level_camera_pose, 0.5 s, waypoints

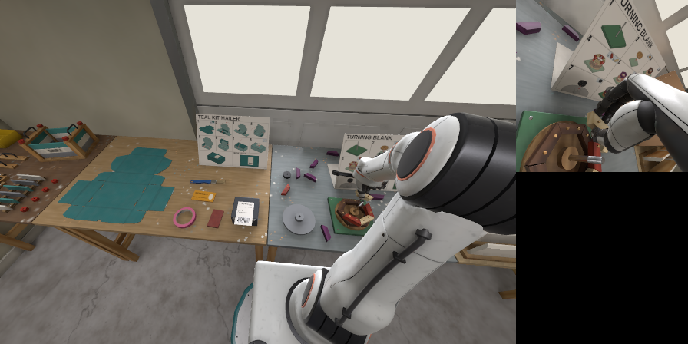R 486 679 455, 24 96 -15, 57 -2 82, 18, tips 21 48 176, 34 87 178, 9 87 178, -14 61 80, -31 59 72. Base. Camera 799, 0 76 65, 100 0 0
R621670364524596485557498582018t500500500i500500500m500500500r500500500l500500500 B500500500

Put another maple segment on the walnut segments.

R620677363526596487554497584003t500509498i499496499m500496499l501499501
